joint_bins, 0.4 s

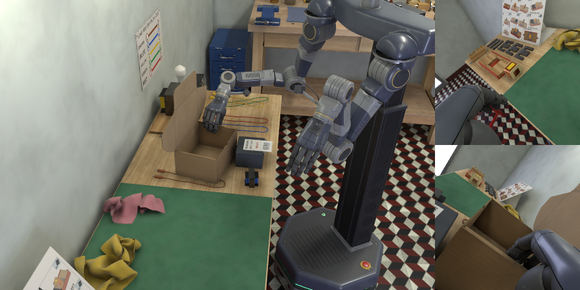R joints 75 26 -63 76 84 -67 -78, 503 -253 89, 28 33 -90, 59 68 43, 38, tips 15 20 124, 21 73 125, 4 73 125, -13 73 122, -28 76 109. L joints -1 34 20 123 -15 -116 13, 448 302 305, 13 -17 -98, -78 -63 0, 96, tips 15 12 123, 21 -106 124, 4 -106 125, -13 -107 122, -28 -104 102. Torso joints 667. Base. Camera 1038 1193 1089, -29 -77 -57, -93 36 -1

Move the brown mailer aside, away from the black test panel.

128 128 128 128 128 128 128 76 128 132 128 128 124 128 128 124 128 128 123 128 128 124 128 128 128 128 128 128 128 128 255 128 128 128 128 128 128 128 128 128 128 128 128 128 128 128 128 128 128 128
